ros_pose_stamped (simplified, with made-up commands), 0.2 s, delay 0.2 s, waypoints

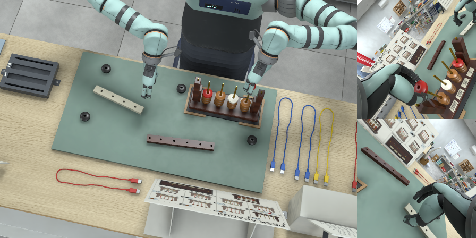R 528 -197 965, 0 1 -100, 99 -14 0, 42, tips 13 12 104, 18 66 105, 3 67 105. L 496 133 1056, 0 0 -100, -95 30 0, 26, tips 13 -18 104, 19 -57 106, 3 -56 106. Base. Camera 1327 0 2583, -40 -5 -92, -18 98 3
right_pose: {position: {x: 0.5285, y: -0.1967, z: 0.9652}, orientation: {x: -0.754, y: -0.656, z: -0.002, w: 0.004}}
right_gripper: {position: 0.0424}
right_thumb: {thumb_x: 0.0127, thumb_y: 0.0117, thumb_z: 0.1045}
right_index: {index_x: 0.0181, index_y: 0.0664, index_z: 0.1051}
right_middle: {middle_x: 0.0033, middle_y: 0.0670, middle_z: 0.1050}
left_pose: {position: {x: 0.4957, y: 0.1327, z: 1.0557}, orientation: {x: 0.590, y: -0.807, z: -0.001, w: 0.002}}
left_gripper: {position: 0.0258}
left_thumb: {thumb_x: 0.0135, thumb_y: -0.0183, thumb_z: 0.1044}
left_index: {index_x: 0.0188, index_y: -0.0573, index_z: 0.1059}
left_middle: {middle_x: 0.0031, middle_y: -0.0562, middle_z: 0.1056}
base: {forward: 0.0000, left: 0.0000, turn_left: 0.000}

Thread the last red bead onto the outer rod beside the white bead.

right_pose: {position: {x: 0.5381, y: -0.2431, z: 0.9405}, orientation: {x: -0.771, y: -0.636, z: -0.002, w: 0.000}}
right_gripper: {position: 0.0430}
right_thumb: {thumb_x: 0.0128, thumb_y: 0.0114, thumb_z: 0.1046}
right_middle: {middle_x: 0.0033, middle_y: 0.0671, middle_z: 0.1049}
left_pose: {position: {x: 0.4959, y: 0.1331, z: 1.0554}, orientation: {x: 0.590, y: -0.807, z: -0.001, w: 0.002}}
left_gripper: {position: 0.0118}
left_thumb: {thumb_x: 0.0153, thumb_y: -0.0360, thumb_z: 0.0997}
left_index: {index_x: 0.0176, index_y: -0.0443, index_z: 0.1023}
left_middle: {middle_x: 0.0035, middle_y: -0.0500, middle_z: 0.1041}
base: {forward: 0.0002, left: 0.0002, turn_left: -0.001}
